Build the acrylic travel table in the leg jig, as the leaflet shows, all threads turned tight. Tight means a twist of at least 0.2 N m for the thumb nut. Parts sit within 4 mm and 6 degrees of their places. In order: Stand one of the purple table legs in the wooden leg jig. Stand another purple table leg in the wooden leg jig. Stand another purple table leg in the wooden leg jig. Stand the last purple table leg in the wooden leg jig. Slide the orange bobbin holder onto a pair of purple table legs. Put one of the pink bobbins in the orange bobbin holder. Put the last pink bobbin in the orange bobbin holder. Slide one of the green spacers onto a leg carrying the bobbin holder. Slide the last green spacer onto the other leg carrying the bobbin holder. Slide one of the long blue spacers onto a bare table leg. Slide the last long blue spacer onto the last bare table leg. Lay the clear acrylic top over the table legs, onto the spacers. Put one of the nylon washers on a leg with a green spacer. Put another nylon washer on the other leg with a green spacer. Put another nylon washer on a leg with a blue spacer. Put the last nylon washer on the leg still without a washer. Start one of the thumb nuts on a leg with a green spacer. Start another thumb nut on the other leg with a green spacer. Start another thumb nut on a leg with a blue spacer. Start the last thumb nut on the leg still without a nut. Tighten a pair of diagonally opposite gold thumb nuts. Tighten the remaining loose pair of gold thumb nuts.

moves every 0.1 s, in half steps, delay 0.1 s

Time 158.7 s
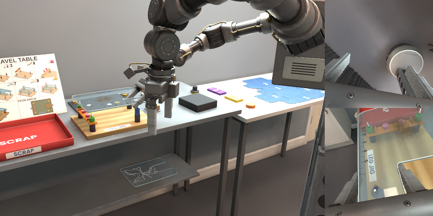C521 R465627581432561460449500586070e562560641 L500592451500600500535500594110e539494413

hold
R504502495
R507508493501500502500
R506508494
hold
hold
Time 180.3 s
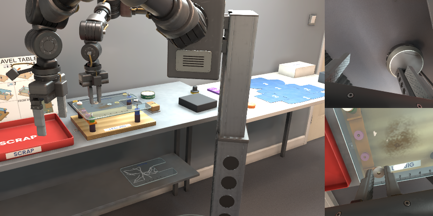C521 R430620563501600500585499553021e442525614 L428592448500600500514500599110e474494419

R492496465
hold
hold
hold
hold
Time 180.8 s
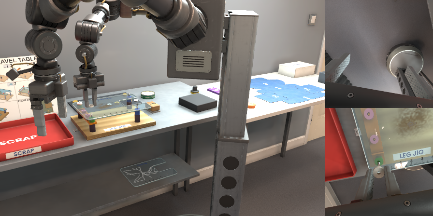C521 R429620556500600500585500553021e442525610 L428592448500600500514500599110e474494419

R500514500
R500528500
R500532500
R500528500
R501524502
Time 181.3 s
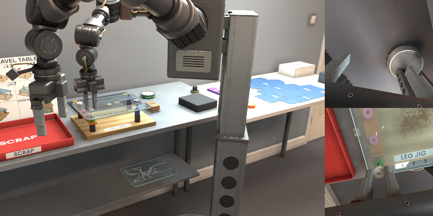C521 R429625556500600500585500553021e442530609 L428592448500600500514500599110e474494419

R501520502
R500520500
R500522500
R500516500
R500506500
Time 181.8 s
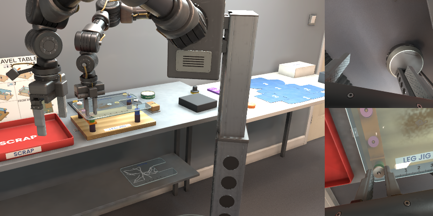C521 R429630556501600500585499553021e442534609 L428592448500600500514500599110e474494419

hold
hold
R501500502500500500510
hold
hold
R500500500
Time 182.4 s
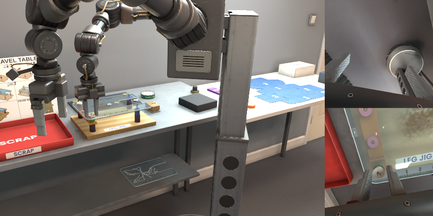C521 R429631556500600500585500553031e442534609 L428592448500600500514500599110e474494419

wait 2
R501476502
R500456504
R501458516500504500500
R502474532500508500500
R504490562500518500500
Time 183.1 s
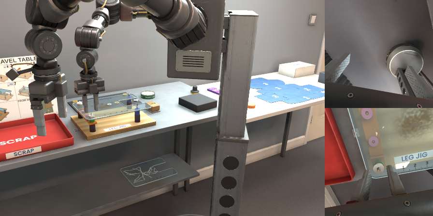C521 R429624558500600500586500552031e441529613 L428592448500600500514500599110e474494419

R505500589500528500500e497494588
R508506609500532500500
R508506616500534500500
R508506616500534500500
R507506614499534498500
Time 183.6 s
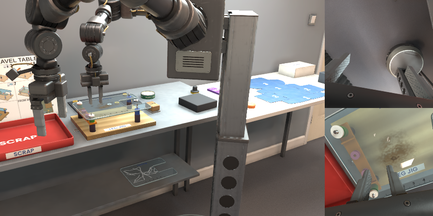C521 R430624582500600500596500529031e442529638 L428592448500600500514500599110e474494419

R507506614499532498500e528500606
R507506614500532500500
R508506616502534499500
R510506615502534499500
R508508604500534500500
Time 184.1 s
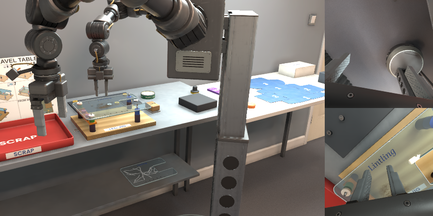C521 R431626608500600500600500503031e448529660 L428592448500600500514500599110e474494419

R506512591500534500500
R505530582500530500500e538516559
R505552578502526499500e534528549 Le500500500
R504568569500526500500e530540540
R503572560500528500500
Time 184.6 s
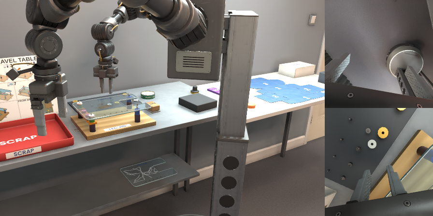C521 R433633633500600500597499474031e460536680 L428592448500600500514500599110e474494419

R503566541501520502500
R501552523501510502500
R501528509
hold
hold
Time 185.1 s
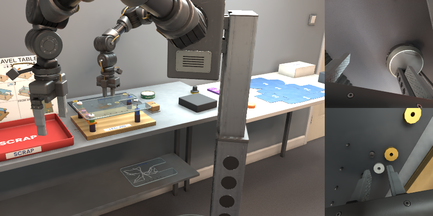C521 R433646641500600500593500462031e462543682 L428592448500600500514500599110e474494419

R502500499
hold
R500506500
R500514500
R502520499
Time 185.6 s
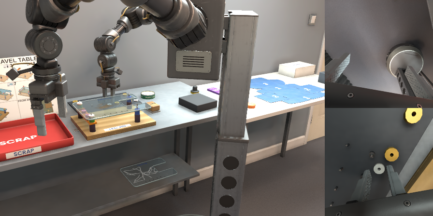C521 R433647641500600500593500462031e462544682 L428592448500600500514500599110e474494419

R502518499
R500512500
hold
R500502500
hold
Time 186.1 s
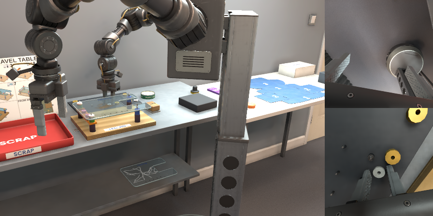C521 R433650641500600500593500462031e462546682 L428592448500600500514500599110e474494419

R500500500500500500486
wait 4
R500500500500500500495
hold
hold
R502478499
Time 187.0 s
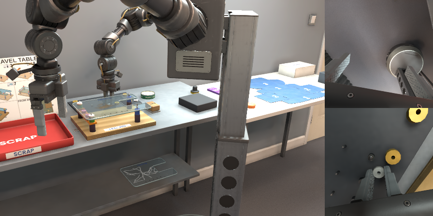C521 R433650641500600500593500462021e462546682 L428592448500600500514500599110e474494419

R503454498500496500500
R513434491500482500500
R527428483500466500500e500444507
R539422475500452500500
R549422469501440497500
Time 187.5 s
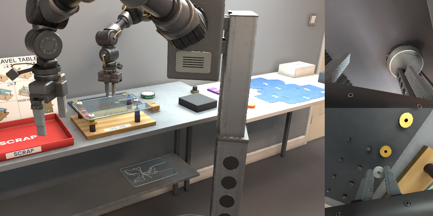C521 R438635638499600500598501482021e463535684 L428592448500600500514500599110e475495419

R560430459501434497500
R568446454499432498500
R575460450500432500500
R573470451500438500500
R561478458500452500500
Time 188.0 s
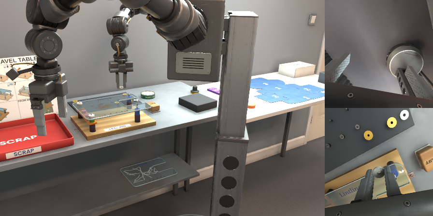C521 R455622627499600500592501538021e461526681 L428592448500600500514500599110e475495419

R544484472499466498500
R524492485501480497500
hold
hold
hold
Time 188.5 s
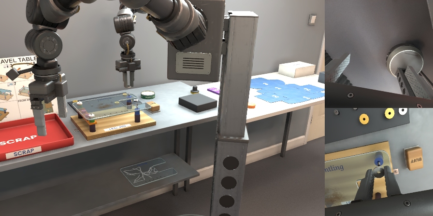C521 R461620623500600500585500553021e458525677 L428592448500600500514500599110e475495419

hold
R502514499
R502528499
R500532500
R499528503
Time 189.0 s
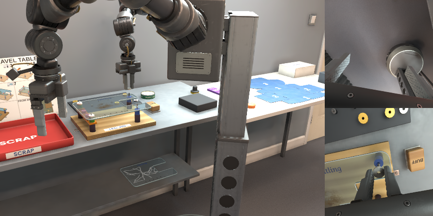C521 R461624623501600500585499553021e458528677 L428592448500600500514500599110e475495419

R500524500
R502522499
R500520500
R500522500
R500516500
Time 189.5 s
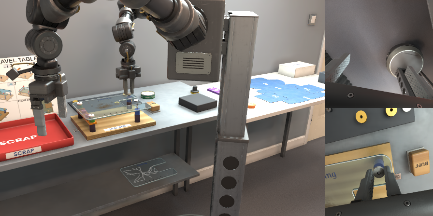C521 R461630623501600500585499553021e458534677 L428592448500600500514500599110e475495419

hold
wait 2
R501500502500500500510
hold
hold
R500500500
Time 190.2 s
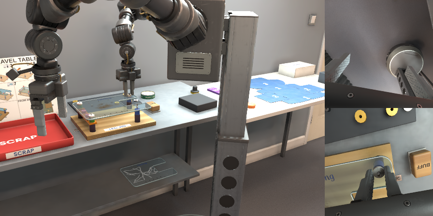C521 R461631623501600500585500553031e458534677 L428592448500600500514500599110e475495419

hold
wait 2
R501478502
R500458504500502500500
R503456515500508500500
R506472527500516500500
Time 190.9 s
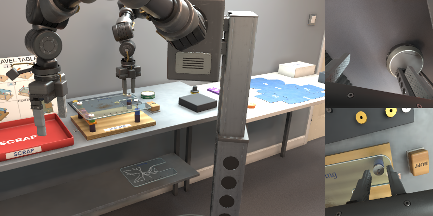C521 R461625623500600500585500552031e459529678 L428592448500600500514500599110e475495419

R508490538500518500500
R508502545500520500500
R509516563500532500500e550508556
R512528582500546500500e571514573
R514546593500556500500e579532575
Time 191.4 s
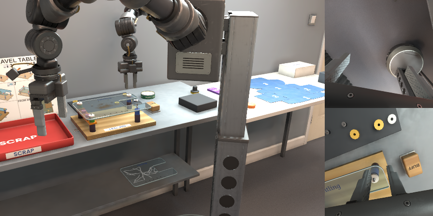C521 R462624633500600500593500537031e466529688 L428592448500600500514500599110e475495419

R515564590500562500500e579542568
R515576583500564500500
R510574572501558502500
R508562550501538502500
R505546526500520500500
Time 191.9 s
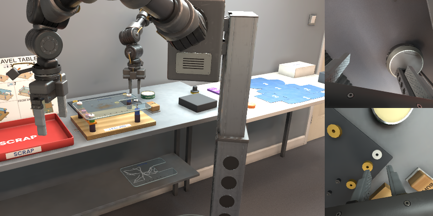C521 R466642656500600500598500482031e487541704 L428592448500600500514500599110e475495419

R501524509
R501508502
hold
hold
hold
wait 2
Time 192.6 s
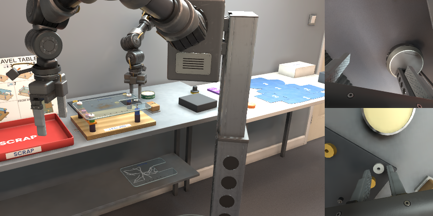C521 R466646658500600500597500477031e488543704 L428592448500600500514500599110e475495419

R499500498
hold
hold
R500498500
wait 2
R500510500
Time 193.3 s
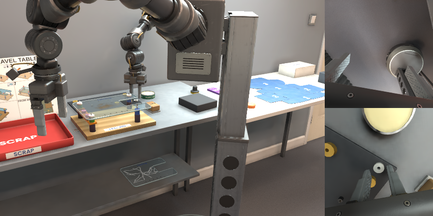C521 R466646658500600500597500477031e488543704 L428592448500600500514500599110e475495419

R500520500
R500522500
R500516500
hold
hold
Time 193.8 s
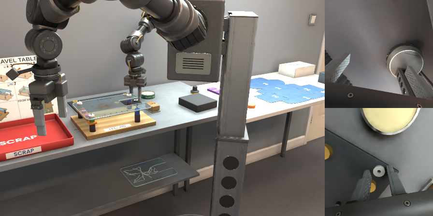C521 R466650658500600500597499477031e487545704 L428592448500600500514500599110e475495419

R500500500
R500500500501500502486
hold
R500500500500500500500
hold
hold
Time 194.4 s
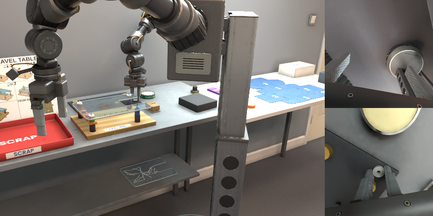C521 R466650658500600500597500477022e487546704 L428592448500600500514500599110e475495419

R500500500500500500494
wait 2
R502474499
R503450493500498500500
R502434477500492500500e484454494
R504434457500482500500e465456479
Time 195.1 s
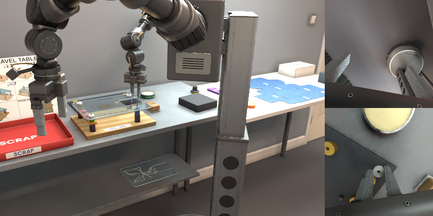C521 R466642656500600500598500479022e487541704 L428592448500600500514500599110e475495419

R501428435500476500500
R500428422502472499500
R497438414501470497500
R495456408499470498500
R495472399499470498500
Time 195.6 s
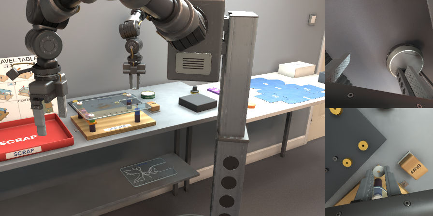C521 R466627639500600500600500501022e474532695 L428592448500600500514500599110e475495419

R492482388500468500500
R494486380500468500500e405488371
R501488376500468500500e414486363
R511486376500468500500
R520486380498468501500e444478353
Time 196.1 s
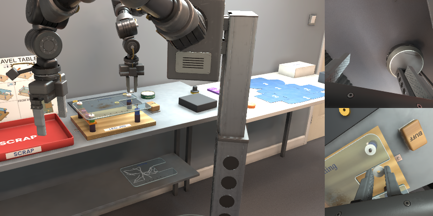C521 R466623611500600501596500528022e451528666 L428592448500600500514500599110e474495419

R525486384497468499500e459464348
R529488393499470498500
R527490416500476500500
R524494444500482500500
R513496472
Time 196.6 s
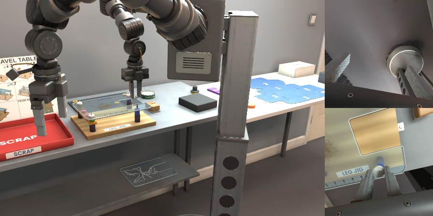C521 R472620585500600501586500550022e442523631 L428592448500600500514500599110e475495419

hold
hold
hold
hold
R501512497
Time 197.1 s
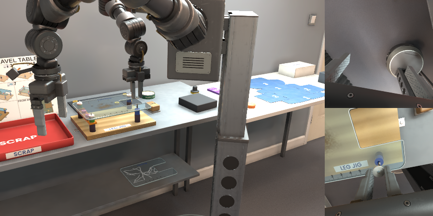C521 R473619583500600500585500552022e442523626 L428592448500600500514500599110e475495419

R502526499
R502532499
R503530501
R501524502
R500520500
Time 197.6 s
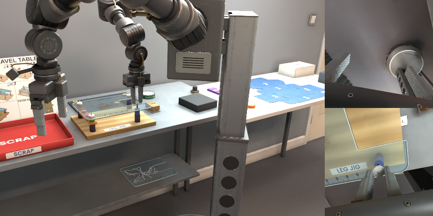C521 R474626582500600500585500553022e441530625 L428592448500600500514500599110e475495419

R500522500
R500524500
R501516502
hold
hold
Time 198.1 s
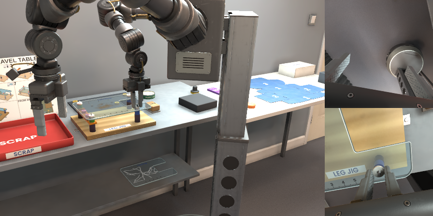C521 R474630583500600500585500552022e441534625 L428592448500600500514500599110e475495419

hold
R500500500500498500510
R500500500500498500509
hold
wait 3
R498476501
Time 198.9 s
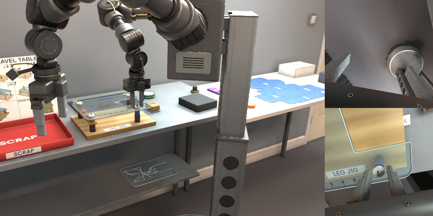C521 R474630583500600500585500553031e441534625 L428592448500600500514500599110e475495419

R498458504500500500503
R493458514500496500500
R488476529500490500500
R474488555500478500500
R461496580500468500500
